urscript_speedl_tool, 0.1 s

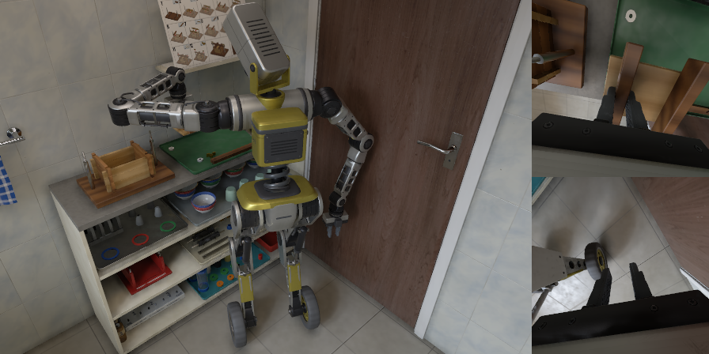R 321 1278 1450, 0 100 0, 96 0 27, 30. L -356 733 1535, 0 100 1, 77 -1 64, 18. Base. Camera 1743, 0 55 84, 100 0 0

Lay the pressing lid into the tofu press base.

speedl(in_tool([0.000, 0.000, 0.000, 0.00, 0.00, 0.00]), a=5) # right
rq_move(185) # right
speedl(in_tool([0.014, -0.201, -0.109, 0.00, 0.00, 0.00]), a=5) # left
rq_move(255) # left
set_base([0.000, 0.000, 0.00])
